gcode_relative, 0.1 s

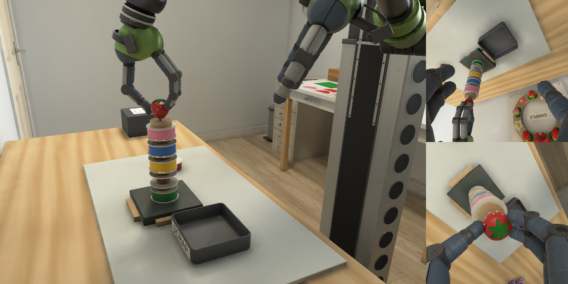R 632 128 232, -24 15 -96, -80 52 29, 27, tips 0 -23 145, 12 20 146, -12 21 146. L 503 353 297, 33 -29 -90, 66 75 0, 103, tips 0 61 146, 12 -59 147, -12 -59 147. Base. Camera 808 758 388, -39 -85 -34, -91 42 0

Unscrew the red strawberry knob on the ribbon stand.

T1 G91 G1 X-0.2 Y0.6 Z0.1 A0.1 B0.0 C11.3 S12.0
T2 G91 G1 X0.0 Y0.0 Z0.0 A0.0 B0.0 C0.0 S103.8
